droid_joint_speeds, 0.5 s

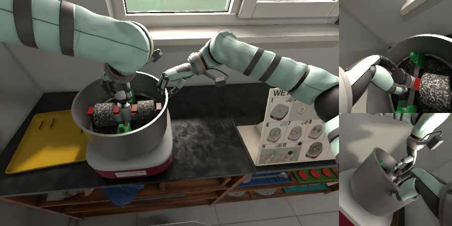R joints 82 53 -60 90 150 -65 -38, 504 -29 252, -4 37 -93, -11 92 37, 0, tips 13 32 103, 18 44 104, 3 44 105. L joints 130 45 -106 107 127 -108 170, 490 104 268, 1 -3 -100, -60 -80 2, 49, tips 13 -9 105, 18 -70 105, 3 -70 105. Torso joints 223. Base. Camera 157 -8 564, 66 -7 -75, -8 -100 1

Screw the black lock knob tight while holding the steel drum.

[0.00, 0.00, 0.00, 0.00, 0.00, 0.00, 0.00, 1.00, 0.000, 0.000, 0.000, 0.000, 0.000, 0.000, 0.000, 0.000, 0.000, 0.03, -0.04, -0.05, -0.05, 0.07, 0.00, 0.06, 0.39, 0.000, 0.000, 0.000, 0.000, 0.000, 0.000, 0.000, 0.000, 0.000, 0.000, 0.000, 0.000, 0.000]
